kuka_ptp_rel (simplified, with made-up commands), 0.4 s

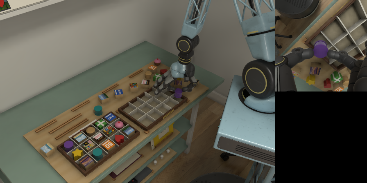R joints 39 34 8 140 -23 5 -34, 413 -209 79, 4 2 -100, 91 41 4, 32, tips 0 -30 158, 30 114 165, 0 25 160, -30 114 165. Torso joints 558. Base. Camera 170 917 987, 30 -72 -63, -92 -40 2

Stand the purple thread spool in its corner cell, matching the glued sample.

PTP_REL {A1 -0.88, A2 1.22, A3 -0.92, A4 -0.28, A5 -0.16, A6 -1.06, A7 0.23}
GRIP(28.1)
